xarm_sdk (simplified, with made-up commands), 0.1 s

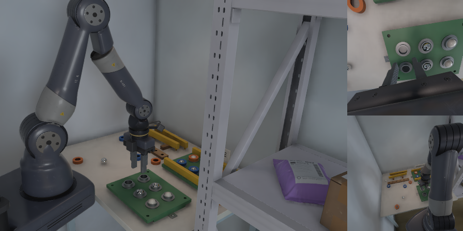R 335 -135 883, 0 -1 -100, -17 -99 1, 37. Base. Camera -501 -753 1481, 81 47 -36, 52 -85 5
arm.set_servo_cartesian([334.7, -135.3, 882.6, 179.6, -0.2, -9.6])
arm.set_gripper_position(288)
base.move(0.0, 0.0, 0.0)

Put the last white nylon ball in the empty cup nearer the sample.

arm.set_servo_cartesian([376.5, -100.9, 881.3, 180.0, -0.1, -1.6])
base.move(-0.2, 0.1, 0.0)
